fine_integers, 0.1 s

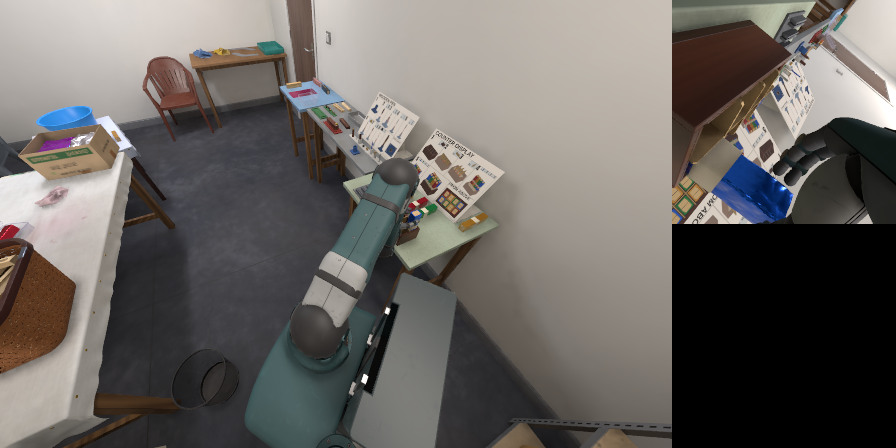R -36 -604 152, -68 -73 -10, 73 -68 1, 47, tips 15 15 125, 24 78 125, 6 78 125. Base. Head -64 50. Camera -26 104 855, 28 -58 -77, -90 -44 0
-3631,-60440,15162,18356,7846,-16562,4746,1486,1511,12467,2353,7759,12549,642,7755,12522,0,0,0,-11172,8744

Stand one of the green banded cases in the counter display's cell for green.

-3301,-60077,16780,18331,7876,-16540,4733,1496,1496,12466,2345,7749,12551,638,7809,12519,4,0,-5,-11168,8744
